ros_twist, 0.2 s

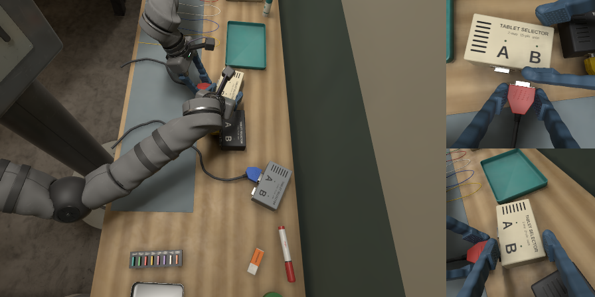R 498 289 903, -5 74 -67, 100 7 0, 69. L 419 295 874, 42 6 -90, 14 -99 0, 38. Camera 638 -146 1583, -10 36 -93, 91 40 6

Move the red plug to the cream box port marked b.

right_twist: {linear: {x: 0.000, y: 0.000, z: 0.000}, angular: {x: 0.00, y: 0.00, z: 0.02}}
right_gripper: {position: 0.055}
left_twist: {linear: {x: 0.019, y: -0.021, z: 0.001}, angular: {x: 0.00, y: 0.00, z: 0.00}}
left_gripper: {position: 0.025}
